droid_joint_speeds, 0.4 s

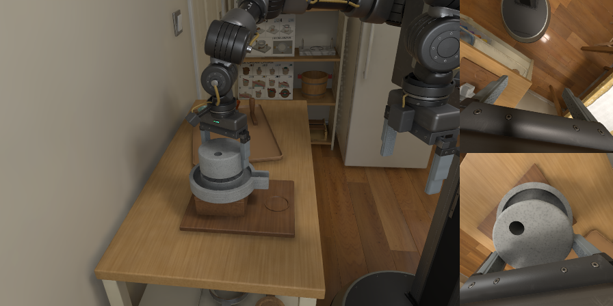R joints 100 9 -116 73 -69 17 -65, 606 -126 145, 0 0 -100, 65 -76 -1, 108. L joints 135 25 -125 143 -51 15 -160, 351 200 266, 0 0 -100, 0 100 0, 110. Torso joints 799. Camera 741 632 605, -16 -85 -51, -97 22 -5

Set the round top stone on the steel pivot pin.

[-0.04, 0.00, -0.01, -0.01, 0.03, -0.03, 0.00, 0.23, 0.00, 0.00, 0.00, 0.00, 0.00, 0.00, 0.00, 0.00, 0.000]
